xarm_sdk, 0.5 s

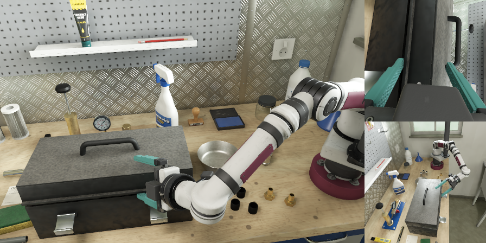R 376 472 173, 88 -20 -43, 34 -36 87, 80. Camera -5 814 670, 50 -66 -56, -81 -59 -1
arm.set_servo_cartesian([376.4, 472.1, 172.9, 116.4, -14.6, 70.2])
arm.set_gripper_position(850)

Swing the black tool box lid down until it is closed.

arm.set_servo_cartesian([374.2, 475.0, 163.9, 116.6, -14.7, 70.3])
